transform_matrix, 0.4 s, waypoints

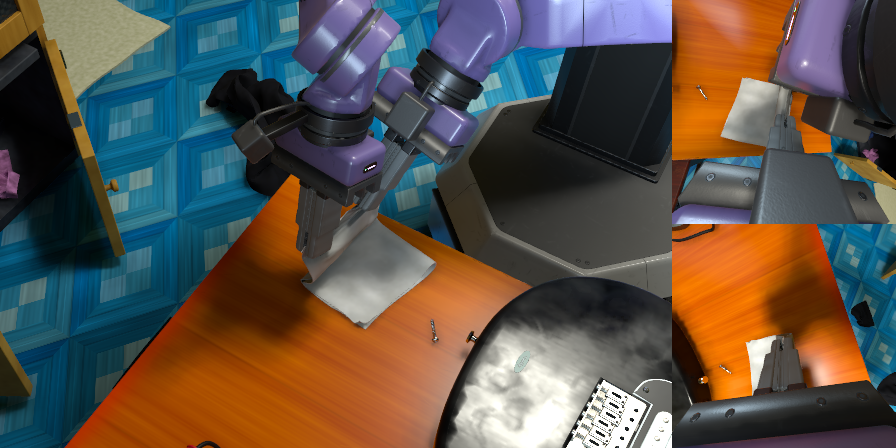R 708 -141 786, 34 6 -94, -19 -97 -13, 2. L 638 -120 795, 63 -22 -75, -16 -98 14, 2. Camera 1127 122 1480, -52 -30 -80, -52 86 2
right matrix: 0.923 -0.187 0.337 0.708 -0.219 -0.974 0.057 -0.141 0.318 -0.127 -0.940 0.786; gripper: 0.002
left matrix: 0.759 -0.164 0.630 0.638 -0.031 -0.976 -0.216 -0.120 0.650 0.145 -0.746 0.795; gripper: 0.002

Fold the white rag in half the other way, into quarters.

right matrix: 0.922 -0.189 0.336 0.706 -0.221 -0.974 0.057 -0.191 0.317 -0.127 -0.940 0.750; gripper: 0.000
left matrix: 0.716 -0.221 0.662 0.635 -0.160 -0.975 -0.152 -0.176 0.679 0.003 -0.734 0.763; gripper: 0.000
